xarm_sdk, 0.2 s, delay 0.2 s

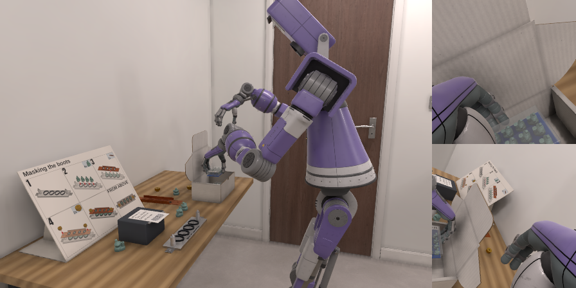R 466 -298 301, 11 14 -98, 63 75 18, 68, tips 15 5 125, 21 88 126, 4 89 126, -13 89 122. L 449 -66 119, 0 -21 -98, -100 0 0, 52, tips 15 -12 125, 21 -78 126, 4 -78 126, -12 -78 122. Base. Camera -20 1244 511, 33 -93 -19, -94 -33 -1
right.set_servo_cartesian([465.6, -298.3, 301.5, 169.8, 0.1, 140.0])
right.set_gripper_position(601)
right.move_thumb(15.1, 5.4, 124.8)
right.move_index(20.8, 87.9, 125.6)
right.move_middle(4.0, 88.5, 125.9)
right.move_ring(-12.6, 88.9, 122.1)
left.set_servo_cartesian([448.7, -66.0, 118.7, -179.9, -11.9, -90.2])
left.set_gripper_position(456)
left.move_thumb(15.3, -11.7, 124.7)
left.move_index(21.0, -78.3, 125.8)
left.move_middle(3.9, -78.1, 125.6)
left.move_ring(-12.5, -78.1, 121.8)
base.move(0.0, 0.0, 0.0)

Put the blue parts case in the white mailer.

right.set_servo_cartesian([465.6, -298.3, 301.2, 169.8, 0.0, 140.0])
right.set_gripper_position(604)
right.move_thumb(15.2, 4.5, 124.8)
right.move_index(20.8, 87.5, 125.6)
right.move_middle(4.0, 88.7, 125.9)
right.move_ring(-12.6, 89.1, 122.1)
left.set_servo_cartesian([448.6, -65.4, 78.0, -180.0, -12.0, -90.1])
left.set_gripper_position(324)
left.move_thumb(15.7, -23.6, 123.6)
left.move_index(20.9, -72.0, 125.2)
left.move_middle(4.1, -73.9, 125.0)
left.move_ring(-12.4, -76.3, 121.7)
base.move(0.0, -0.2, 0.0)
